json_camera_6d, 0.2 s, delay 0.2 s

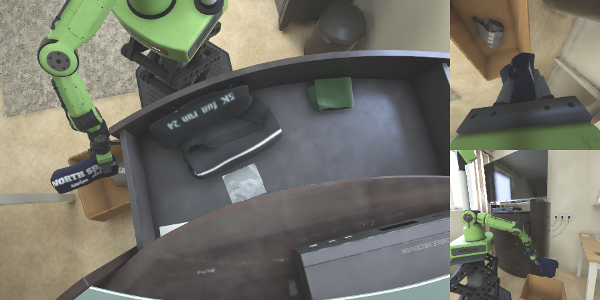R -467 61 1065, -22 57 79, 43 79 -44, 35. Camera 1637, 1 -16 -99
{"arm": {"position": [-0.467, 0.061, 1.065], "rotation": [0.874, -0.247, 0.418, 0.432, 0.787, -0.439], "gripper": 0.035}}

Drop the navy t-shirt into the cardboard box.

{"arm": {"position": [-0.465, 0.069, 1.115], "rotation": [0.878, -0.261, 0.402, 0.430, 0.800, -0.419], "gripper": 0.026}}
